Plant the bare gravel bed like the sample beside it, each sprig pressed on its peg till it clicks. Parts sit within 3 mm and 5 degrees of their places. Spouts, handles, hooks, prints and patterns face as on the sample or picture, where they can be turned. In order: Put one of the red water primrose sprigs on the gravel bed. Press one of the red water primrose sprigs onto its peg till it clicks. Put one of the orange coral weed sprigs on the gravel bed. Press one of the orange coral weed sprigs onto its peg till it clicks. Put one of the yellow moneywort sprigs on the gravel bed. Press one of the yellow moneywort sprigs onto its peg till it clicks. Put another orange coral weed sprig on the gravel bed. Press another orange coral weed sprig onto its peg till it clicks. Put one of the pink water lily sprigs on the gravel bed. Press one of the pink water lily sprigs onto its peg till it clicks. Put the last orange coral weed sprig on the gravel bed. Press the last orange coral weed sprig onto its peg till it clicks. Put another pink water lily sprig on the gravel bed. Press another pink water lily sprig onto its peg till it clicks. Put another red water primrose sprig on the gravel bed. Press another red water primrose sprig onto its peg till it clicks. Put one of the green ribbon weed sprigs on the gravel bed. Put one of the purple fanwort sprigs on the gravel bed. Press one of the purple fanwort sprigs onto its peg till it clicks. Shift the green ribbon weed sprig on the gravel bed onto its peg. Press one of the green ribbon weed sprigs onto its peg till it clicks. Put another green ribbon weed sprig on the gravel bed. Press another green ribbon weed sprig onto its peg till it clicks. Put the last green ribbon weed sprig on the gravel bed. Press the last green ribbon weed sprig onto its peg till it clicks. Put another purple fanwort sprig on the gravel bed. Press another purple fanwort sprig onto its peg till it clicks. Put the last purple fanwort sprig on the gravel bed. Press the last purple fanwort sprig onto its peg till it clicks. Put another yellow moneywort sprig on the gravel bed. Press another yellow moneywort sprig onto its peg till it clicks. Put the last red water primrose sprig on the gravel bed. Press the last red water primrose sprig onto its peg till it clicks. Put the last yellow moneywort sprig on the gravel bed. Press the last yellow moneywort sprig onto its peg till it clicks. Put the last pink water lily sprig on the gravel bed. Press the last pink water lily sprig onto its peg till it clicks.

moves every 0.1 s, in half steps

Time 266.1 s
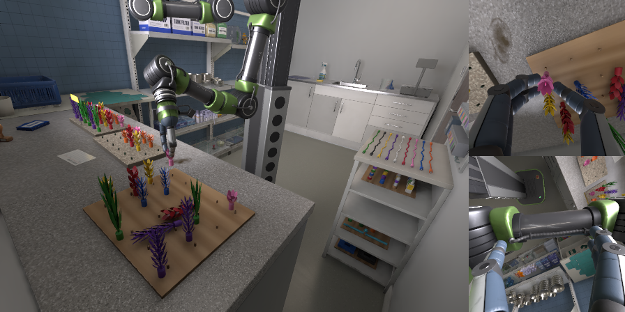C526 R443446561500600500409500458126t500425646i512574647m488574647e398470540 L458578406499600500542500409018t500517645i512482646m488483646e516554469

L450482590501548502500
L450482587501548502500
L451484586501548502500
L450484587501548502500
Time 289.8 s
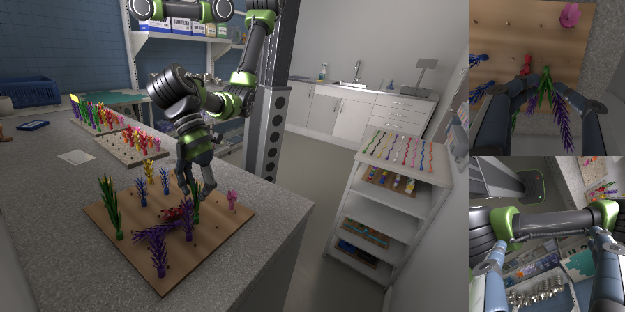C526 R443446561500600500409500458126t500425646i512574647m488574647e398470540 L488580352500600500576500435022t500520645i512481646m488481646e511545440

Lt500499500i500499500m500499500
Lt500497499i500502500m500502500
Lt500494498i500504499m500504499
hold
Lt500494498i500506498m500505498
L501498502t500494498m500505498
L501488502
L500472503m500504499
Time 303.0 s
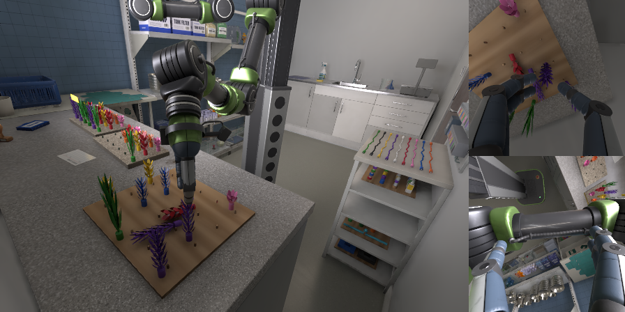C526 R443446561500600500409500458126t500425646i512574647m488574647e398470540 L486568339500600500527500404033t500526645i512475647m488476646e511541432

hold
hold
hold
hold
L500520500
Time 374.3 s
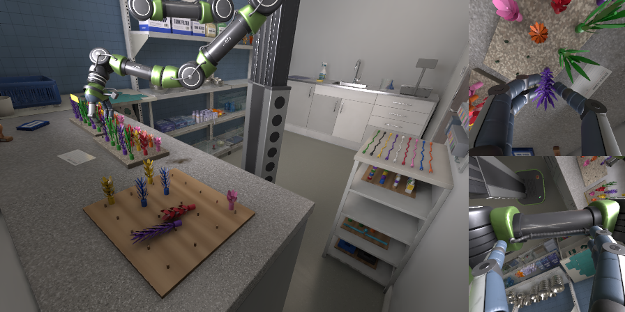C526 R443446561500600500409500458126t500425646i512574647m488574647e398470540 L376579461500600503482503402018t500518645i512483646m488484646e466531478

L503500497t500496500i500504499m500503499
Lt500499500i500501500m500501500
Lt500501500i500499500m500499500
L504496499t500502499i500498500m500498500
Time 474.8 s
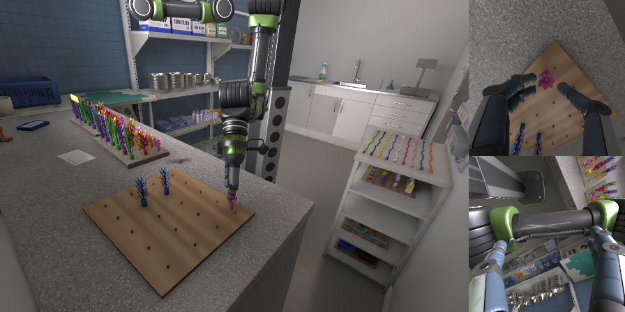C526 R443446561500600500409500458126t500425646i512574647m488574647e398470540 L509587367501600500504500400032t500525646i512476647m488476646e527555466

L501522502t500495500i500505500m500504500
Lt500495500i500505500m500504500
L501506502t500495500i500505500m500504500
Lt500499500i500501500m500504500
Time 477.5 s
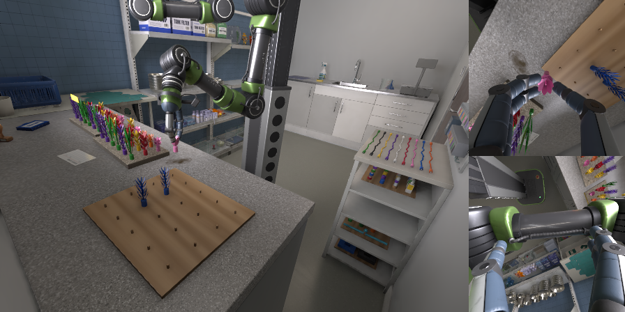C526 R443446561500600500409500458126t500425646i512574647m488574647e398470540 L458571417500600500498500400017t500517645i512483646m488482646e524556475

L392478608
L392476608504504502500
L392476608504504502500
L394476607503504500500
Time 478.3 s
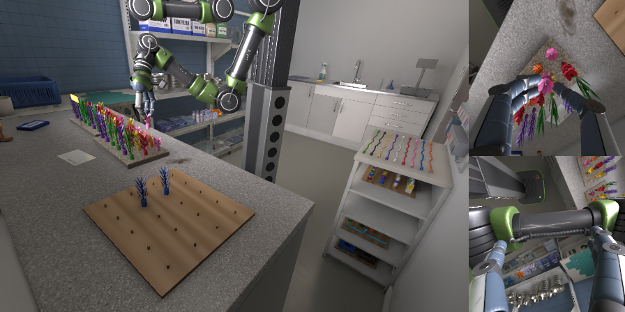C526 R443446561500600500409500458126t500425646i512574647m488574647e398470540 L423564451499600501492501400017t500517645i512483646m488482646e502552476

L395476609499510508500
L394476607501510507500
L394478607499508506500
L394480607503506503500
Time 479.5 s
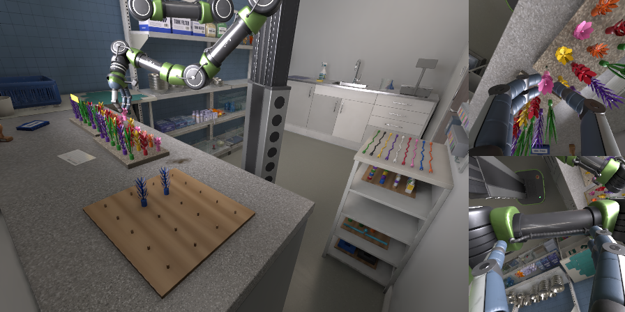C526 R443446562500600500409500458126t500425646i512574647m488574647e398470540 L383573490500600502489502401017t500517645i512483646m488483646e469533491

L501538502501500502500
L503524500
L502514499
L502506499
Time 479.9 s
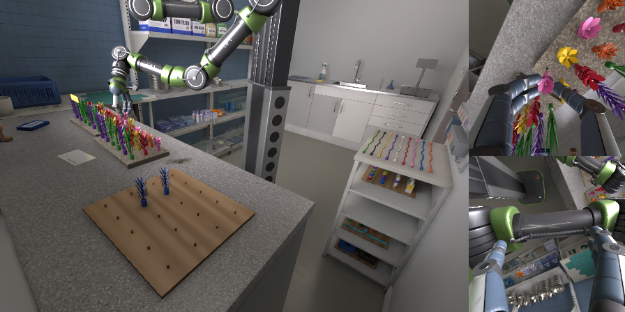C526 R443446561500600500409500458126t500425646i512574647m488574647e398470540 L383577490500600503489503401018t500518645i512483646m488483646e470533491

hold
L504500499
L504500499
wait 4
L503498497
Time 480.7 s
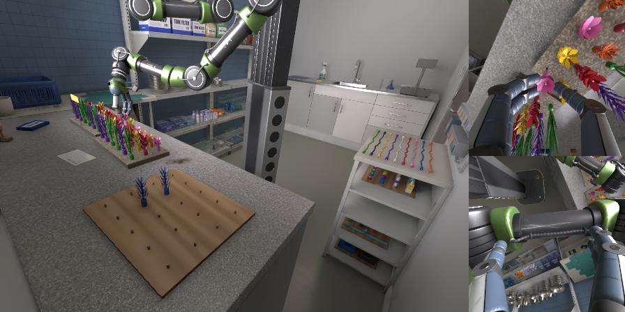C526 R443446561500600500409500458126t500425646i512574647m488574647e398470540 L383578490500600503489503401020t500519646i512482646m488482647e470533491

L505498496
hold
hold
hold
hold
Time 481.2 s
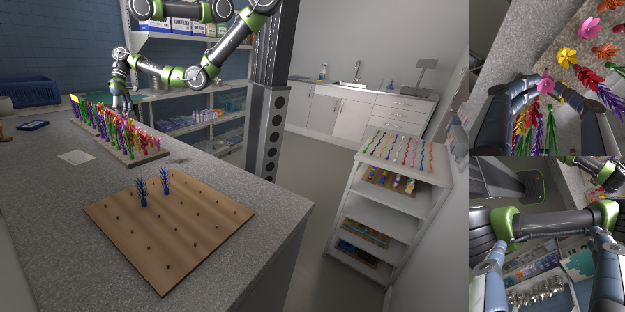C526 R443446561500600500409500458126t500425646i512574647m488574647e398470540 L383578490500600503489503401020t500519646i512482646m488482647e470534491

L503518500
L503536500
L503544500
L502540499
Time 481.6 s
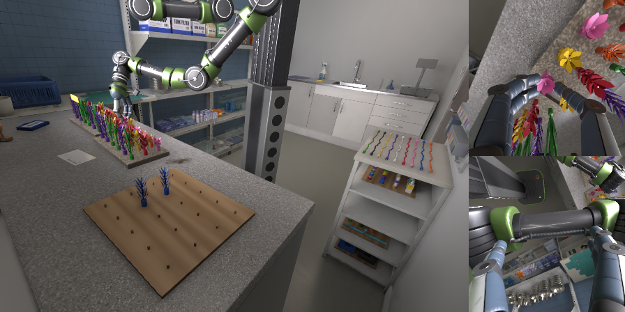C526 R443446561500600500409500458126t500425646i512574647m488574647e398470540 L383583490500600503489503401020t500519646i512482646m488482647e470534491

L502530499
L502520499
L503512500
hold
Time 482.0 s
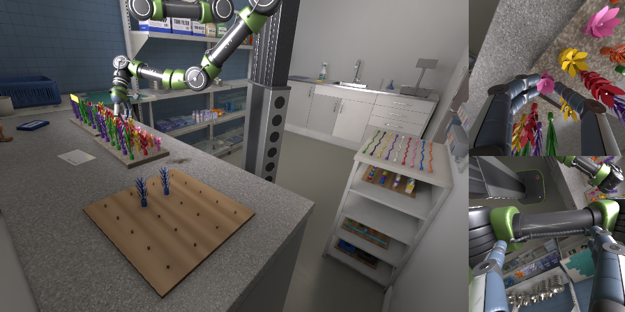C526 R443446561500600500409500458126t500425646i512574647m488574647e398470540 L383586490500600503489503401020t500519646i512482646m488482647e471534490

hold
Lt500496499i500504500m500503499
hold
hold
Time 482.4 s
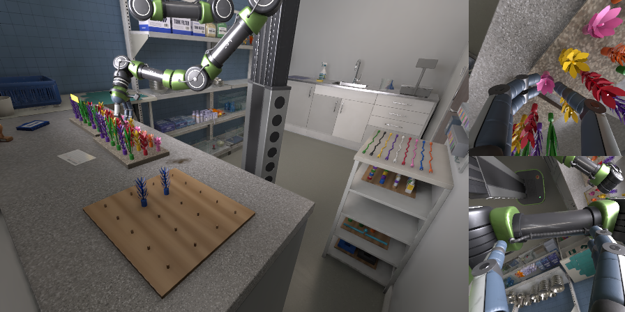C526 R443446561500600500409500458126t500425646i512574647m488574647e398470540 L383586490500600503489503401020t500519646i512482647m488482647e471534491

L504498499t500498499i500502499m500502499
L504500499t500499500i500500499m500501500
Lt500501500i500498499m500499500
L504500499t500503500i500497500m500497500
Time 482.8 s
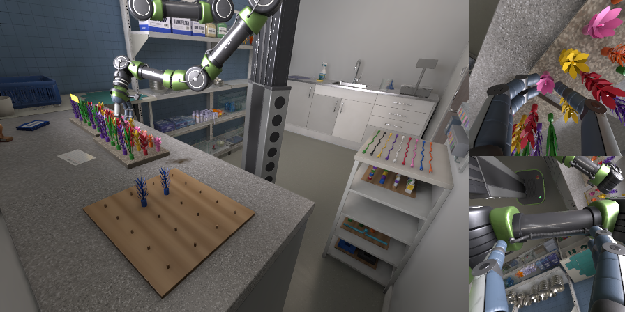C526 R443446561500600500409500458126t500425646i512574647m488574647e398470540 L383586490500600503489503401022t500520646i512480647m488481647e471534490

L504490499t500504500i500496500m500496500
L504480499t500504500i500496500m500496500
L504472499
L503470500t500494500i500505500m500505500
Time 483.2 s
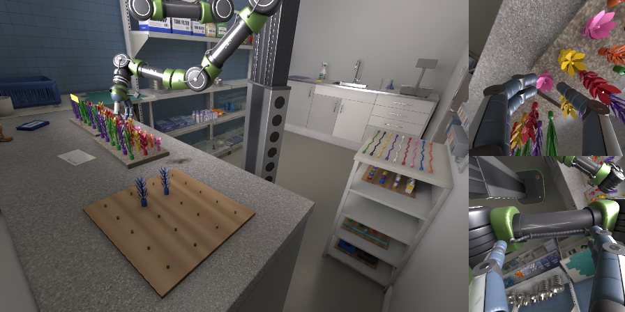C526 R443446561500600500409500458126t500425646i512574647m488574647e398470540 L384584490500600503489503401030t500524646i512477647m488477647e471534490

L503474500497500500500t500494500m500505500
L503482500t500494500m500505500
L503488500494500499500t500494500i500506500m500505500
Lt500494500i500506500m500505500
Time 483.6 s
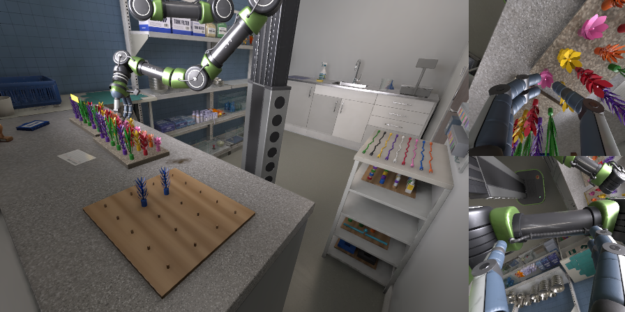C526 R443446561500600500409500458126t500425646i512574647m488574647e398470540 L384581490500600501489501401015t500516646i512484647m488483647e471534491

Lt500494500i500506500m500505500
Lt500494500i500506500m500506500
L503500497t500494500i500506500m500506500
L504502499t500494500i500506500m500506500
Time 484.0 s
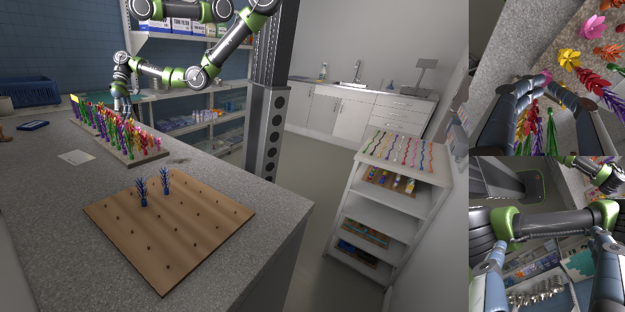C526 R443446561500600500409500458126t500425646i512574647m488574647e398470540 L383581490500600500489500401002t500509646i512491647m488490647e470534491

L504506499i500506500m500506500
L503508500t500498499i500502499m500501499
L503508500t500495497i500504498m500504498
L502508499t500492496i500506497m500506497
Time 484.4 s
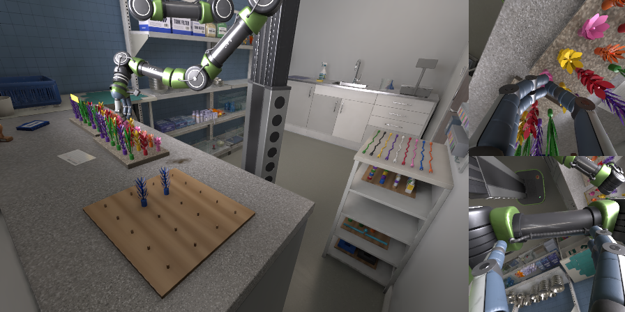C526 R443446561500600500409500458126t500425646i512574647m488574647e398470540 L384582490500600500489500401000t500505645i512495646m488494646e471534491

L503512500t500489495i500509497m500508497
L503518500t500493497i500506498m500505498
L504522502t500499500i500502500m500501500
L504526502t500498500i500502500m500502500
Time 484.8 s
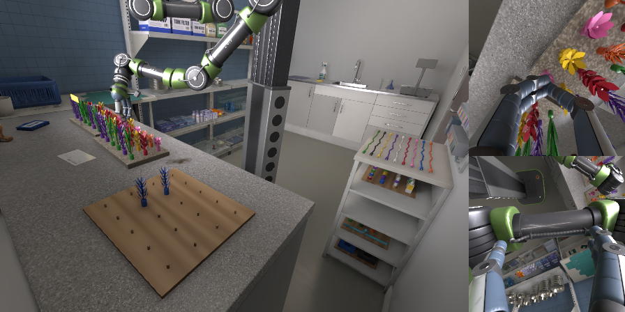C526 R443446562500600500409500458126t500425646i512574647m488574647e398470540 L383584490500600500489500401000t500503644i512497646m488495646e470534491

L506526501t500494497i500505498m500505498
Lt500492496i500506497m500507497
hold
L504526499i500506498m500506498
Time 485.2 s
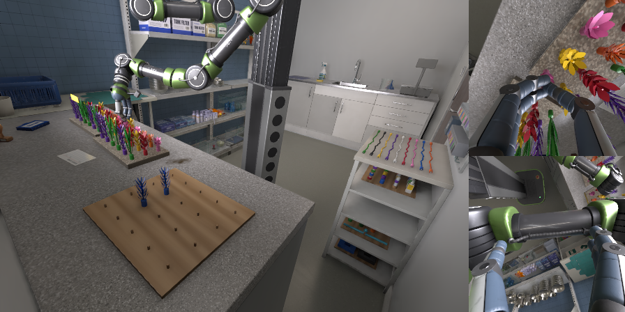C526 R443446561500600500409500458126t500425646i512574647m488574647e398470540 L383584490499600500489500401000t500503643i512497645m488496645e470533491

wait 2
L506510501t500492497i500506498
L506494501t500499499i500499500m500499500
L504486499t500513501i500488501m500488501
L504476499t500518501i500484501m500480501
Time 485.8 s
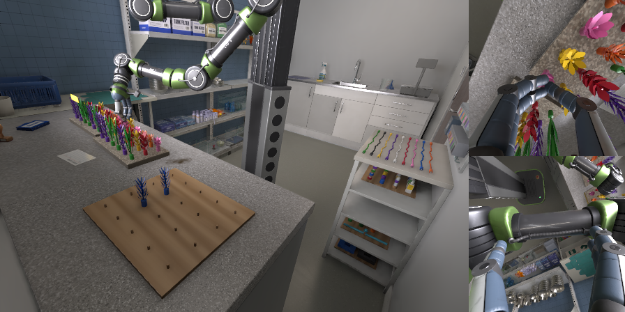C526 R442447561500600500409500458126t500425646i512574647m488574647e398470540 L383583490500600500489500401000t500508644i512492645m488491646e470534491

L508458494t500519502i500481501m500481501
L516442485t500514501m500488501
L530434460
L542436435
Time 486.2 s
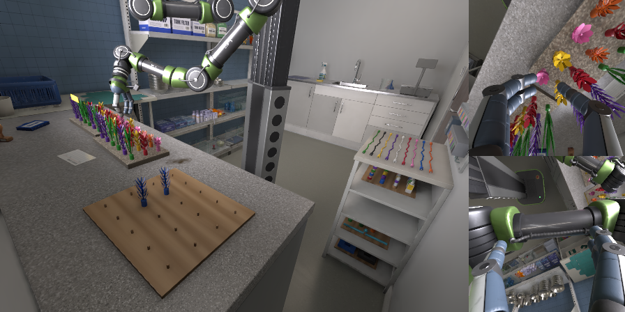C526 R443446562500600500409500458126t500425646i512574647m488574647e398469540 L386575487500600500489500401032t500525645i512476646m488476647e471535490

L555446409
L564456391
L572466382
L575470380499498498500
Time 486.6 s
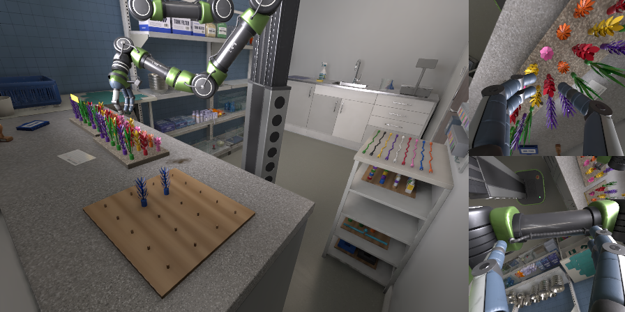C526 R443446561500600500409500458126t500425646i512574647m488574647e398470540 L395568471500600501489501401034t500526645i512475646m488476647e478540484

L575474380
L575474380t500504500i500495500m500495500
L575474380t500513500i500487500m500487500
L575474380
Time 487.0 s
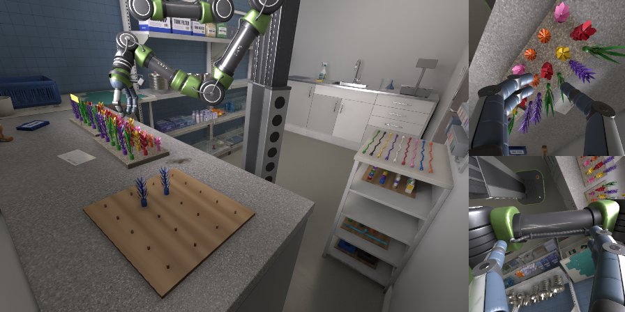C526 R443446561500600500409500458126t500425646i512574647m488574647e398470540 L406564451500600500490500401048t500533645i512468646m488469647e485545477

L575474380
L573476381500498500500m500496500
L573476384
L570476389
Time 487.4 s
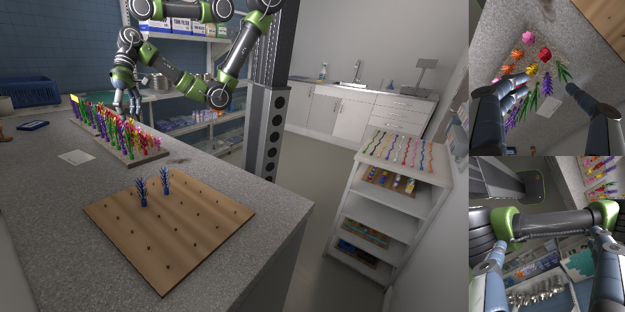C526 R443446561500600500409500458126t500425646i512574647m488574647e398470540 L418560433500600501491501400059t500539645i512463646m488463647e491547470

L561478401
L554480415
L542486435
L532488451
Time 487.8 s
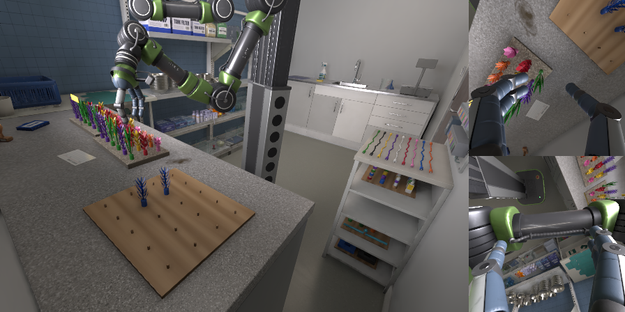C526 R443446561500600500409500458126t500425646i512574647m488574647e398470540 L425557419500600501491501400059t500539645i512463646m488463647e494548465

L520494468
L515496480
L508498491
hold
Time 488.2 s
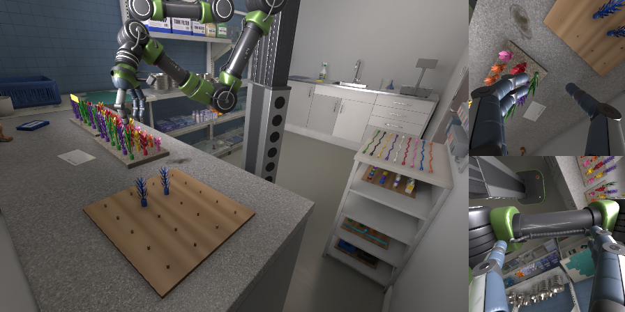C526 R443446561500600500409500458126t500425646i512574647m488574647e398470540 L427557416500600500491500400059t500539645i512463646m488463647e495548464

hold
hold
hold
hold
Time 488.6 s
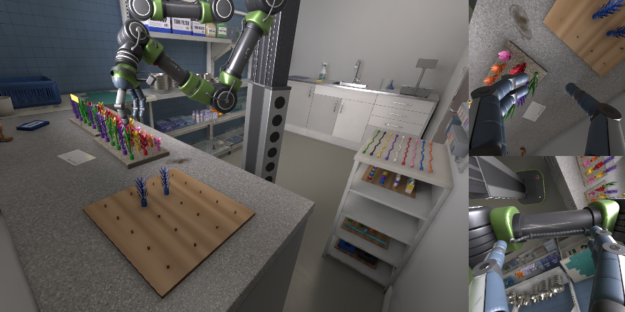C526 R443446561500600500409500458126t500425646i512574647m488574647e398470540 L427557416500600500491500400059t500539645i512463646m488463647e495548464

hold
hold
hold
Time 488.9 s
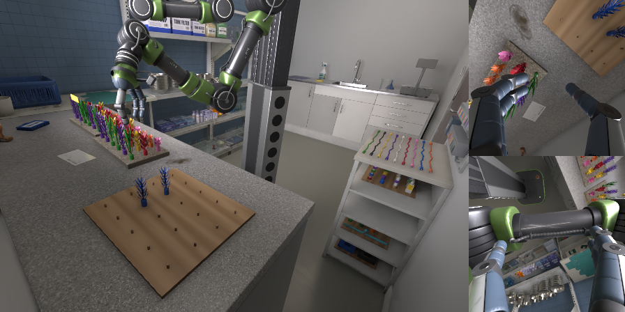C526 R443446561500600500409500458126t500425646i512574647m488574647e398470540 L427557416500600500491500400059t500539645i512463646m488463647e495548464

hold
L501500502
done
